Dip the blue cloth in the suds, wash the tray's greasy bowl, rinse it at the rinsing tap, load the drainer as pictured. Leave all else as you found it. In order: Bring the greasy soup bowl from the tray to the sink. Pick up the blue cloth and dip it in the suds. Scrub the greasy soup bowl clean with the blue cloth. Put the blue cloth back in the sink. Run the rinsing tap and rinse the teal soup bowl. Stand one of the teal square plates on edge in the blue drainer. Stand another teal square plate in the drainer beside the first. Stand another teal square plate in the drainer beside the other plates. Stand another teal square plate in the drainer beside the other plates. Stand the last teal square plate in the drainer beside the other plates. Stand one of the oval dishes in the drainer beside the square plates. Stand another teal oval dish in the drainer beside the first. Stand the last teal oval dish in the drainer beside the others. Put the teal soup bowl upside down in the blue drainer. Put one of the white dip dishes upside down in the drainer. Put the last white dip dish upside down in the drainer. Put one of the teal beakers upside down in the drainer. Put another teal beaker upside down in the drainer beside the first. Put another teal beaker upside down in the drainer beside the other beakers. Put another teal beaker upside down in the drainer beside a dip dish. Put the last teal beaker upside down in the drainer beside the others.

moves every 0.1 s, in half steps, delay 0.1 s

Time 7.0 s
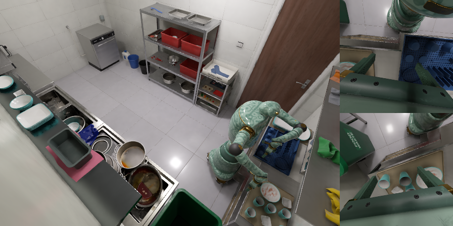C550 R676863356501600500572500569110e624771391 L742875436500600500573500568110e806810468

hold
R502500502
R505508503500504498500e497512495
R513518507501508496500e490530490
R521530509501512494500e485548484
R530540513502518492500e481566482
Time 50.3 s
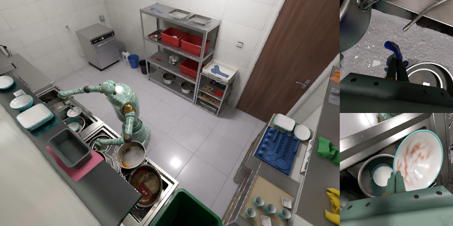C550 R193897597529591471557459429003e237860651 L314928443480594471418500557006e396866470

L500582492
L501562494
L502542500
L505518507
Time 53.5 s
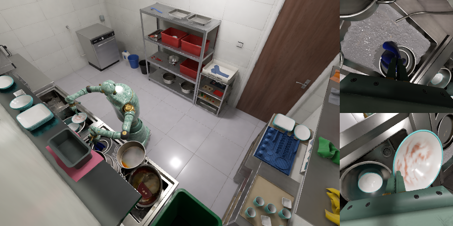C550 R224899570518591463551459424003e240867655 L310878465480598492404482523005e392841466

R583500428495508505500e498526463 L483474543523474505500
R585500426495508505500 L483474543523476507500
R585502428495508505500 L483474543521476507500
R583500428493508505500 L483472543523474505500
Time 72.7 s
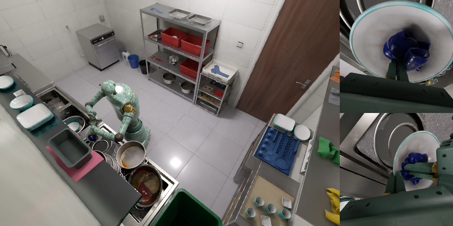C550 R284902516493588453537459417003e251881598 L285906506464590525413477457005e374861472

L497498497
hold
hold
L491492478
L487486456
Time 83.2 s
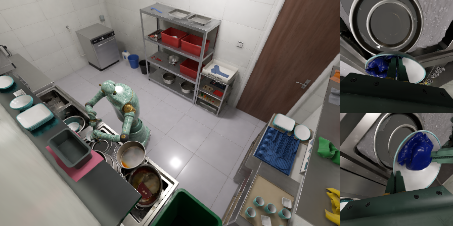C550 R284902516494588453538458418003e251881598 L294903490464590525413477457005e386858468

L447482509
L449486526
L459494538
L468500546
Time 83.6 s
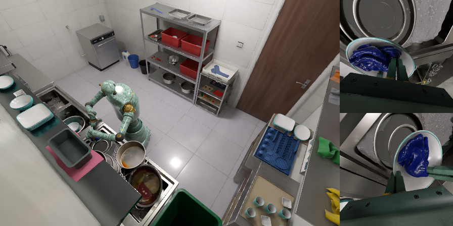C550 R284902516495588453538458418003e251881598 L284901494464590524413477457005e375857470

L485510552
L501520551
L519526547
L532526540
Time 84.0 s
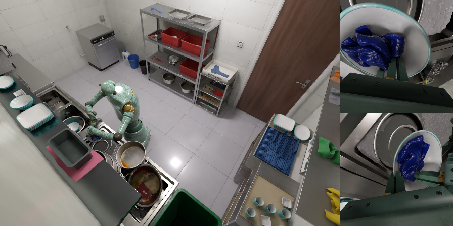C550 R285902516495588453538459418003e251881598 L284905505463590524413476457005e373860471

L544520532
L554510524
L561500513
L563492503
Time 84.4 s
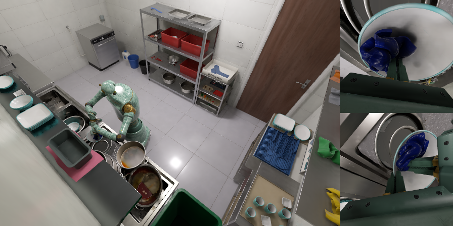C550 R285902516496588454539459418003e251881598 L293906509462589524414475457005e382861470

L558488488
L553486474
L541486460
L529488451
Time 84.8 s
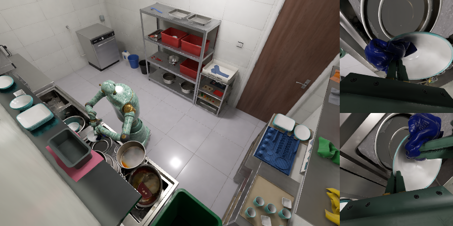C550 R285902516496588453540459418003e251881598 L303903504462589525413475456005e393858468

L512490443
L499490438
L484488439
L473486443
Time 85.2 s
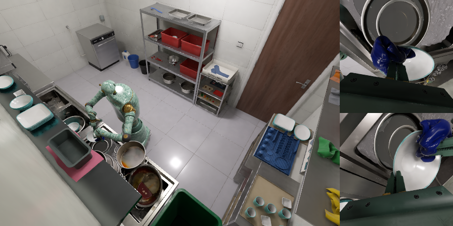C550 R285902516494588453538459418003e251881597 L301900492463589526413476457005e394857468

L462484457
L453482470
L445480488
L444482504e444484504
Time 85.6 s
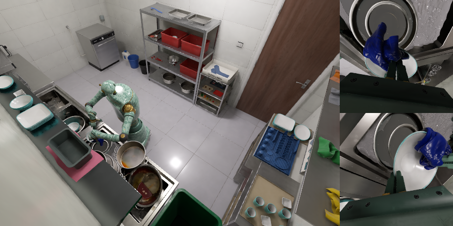C550 R284902516494588453538459417003e251881598 L291897488464590525413477457005e385855468

L446486521
L453488529
L473492521
hold
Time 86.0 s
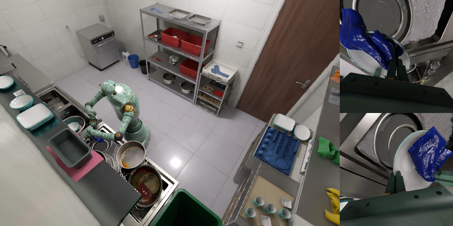C550 R284902516495588453538458418003e251881598 L283896492464590524413477457005e375853469

hold
hold
hold
L489506522
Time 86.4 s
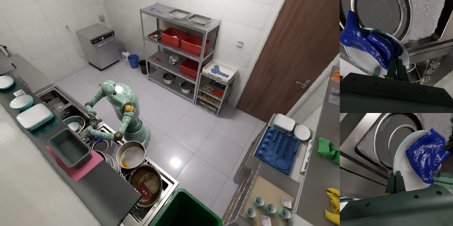C550 R284902516495588453538458418003e251881598 L283896492463590524413476457005e375853469

L481514541
L487524550
L501530551
L517534547
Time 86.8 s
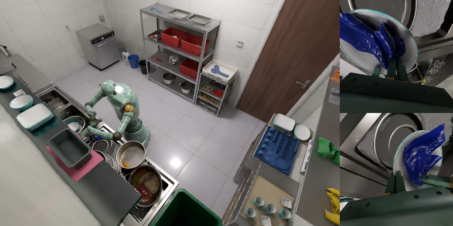C550 R284902516495588453538458418003e251881598 L281900501463590524413476457005e371856471

L526534540
L538530533
L548522525
L556510514
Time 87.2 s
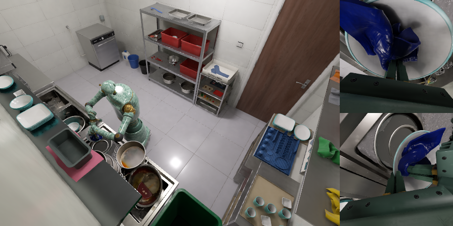C550 R285902516495588453539458418003e251881598 L288907508463590524413476457005e377860470

L560500507
L558492496
L554486485
L549482472
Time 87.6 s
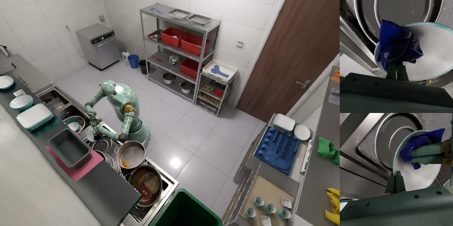C550 R285902516496588453540458418003e251881598 L300905507462589524413475457005e388858468

L539482459
L525486448
L511488441
L495490438
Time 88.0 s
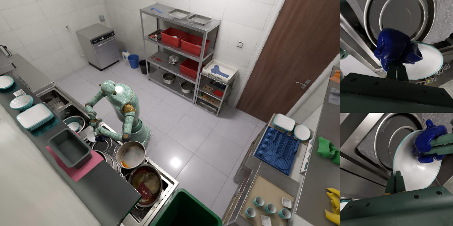C550 R285902516495588453539459418003e251881597 L304901497463589526413476457005e395856467

L482490439
L468488450
L457486460
L448484476
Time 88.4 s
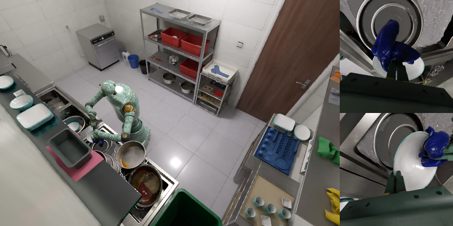C550 R284902516494588453538459417004e251881598 L297899488464590526413477457005e390855467

L442482492
L443484508
L446488523
L454494535
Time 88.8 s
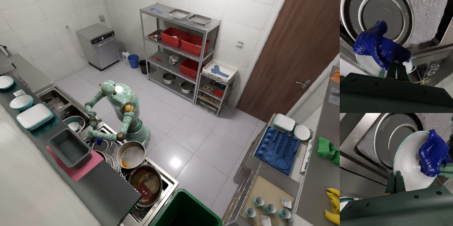C550 R284902516494588453538458417003e251881598 L286897490464590525413477457005e378854469

L462502545
L475512550
L489522551
L506530548
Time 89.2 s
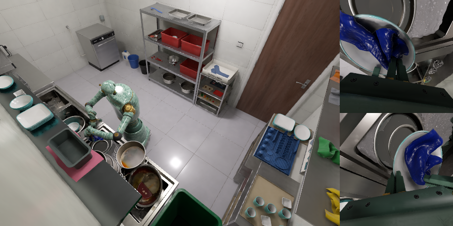C550 R284902516495588453538458418003e251881598 L281899499463590524413476457005e371855471

L519534547
L531532537
L541530529
L550522517
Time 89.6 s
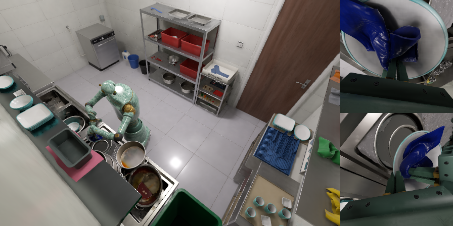C550 R285902516495588453539459418003e251881598 L286906507463590524413476457005e375859471

L557512510
L558502496
L555496483
L544494467
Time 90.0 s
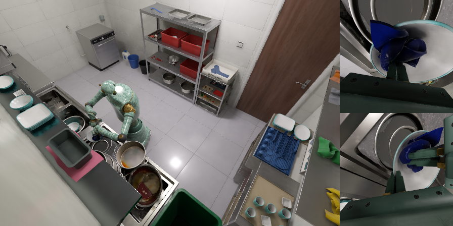C550 R285902516496588453539458418003e251881598 L299906506462589525413475457005e386859469

L530494453
L516494444
L501492439
L484492439
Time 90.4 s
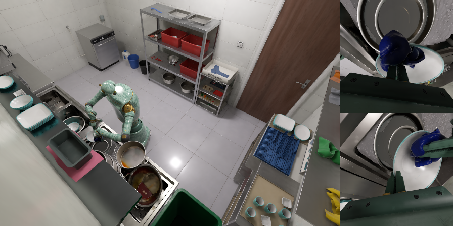C550 R285902516495588453539458418003e251881597 L300905496463589526413476457005e392858468

L473490447e476486499
L461486461
L452484475
L446486493
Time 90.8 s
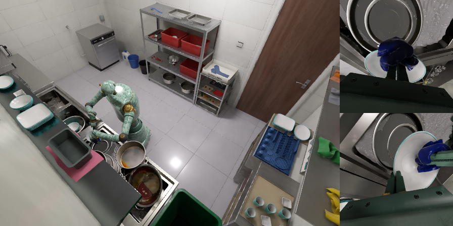C550 R284902515494588452537458417003e251881598 L292903491464589526413477457005e384856468

L447486509
L453490527
L462496535
L476498526
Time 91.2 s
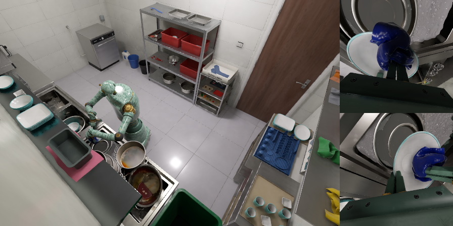C550 R284902516494588453538458417003e251881598 L283901496464590525413477457005e374855470

L492498510
hold
hold
hold
